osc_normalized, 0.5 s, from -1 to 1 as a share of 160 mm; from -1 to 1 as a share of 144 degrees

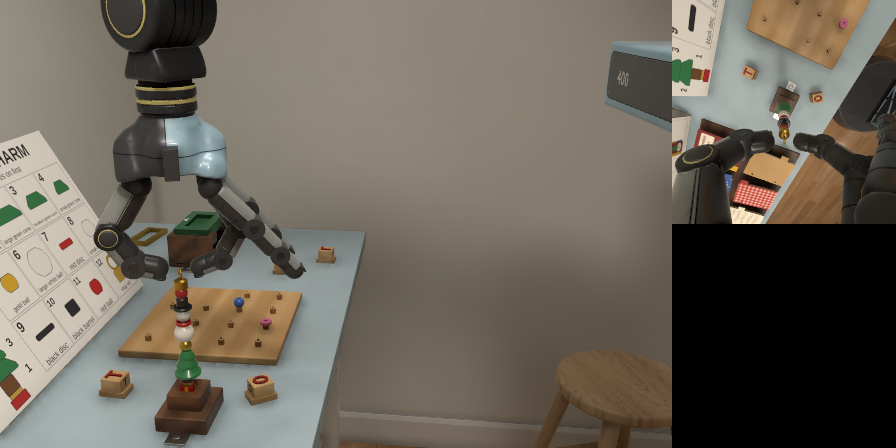R 681 103 979, 0 0 -100, -96 -28 0, 22, tips 0 -24 157, 30 120 161, 0 21 160, -30 121 161. Base. Camera 482 778 1261, 4 -95 -31, -100 -4 0

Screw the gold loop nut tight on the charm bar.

[0.002, -0.003, -0.003, -0.001, 0.000, 0.323, 0.73, 0.000, 0.007, 0.003, 0.000, 0.009, -0.002, 0.000, -0.007, 0.007, 0.000, 0.000, 0.000, 0.000, 0.000, 0.000]
